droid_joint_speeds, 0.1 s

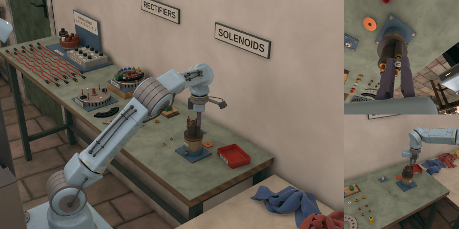R joints 18 44 44 73 -56 89 -139, 654 52 167, 0 -1 -100, -66 -75 0, 11. Torso joints 488. Camera -400 -1164 1080, 53 70 -48, 79 -61 -1

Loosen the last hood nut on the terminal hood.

[0.01, -0.02, 0.00, 0.04, 0.00, -0.05, 0.02, 0.91, 0.000]
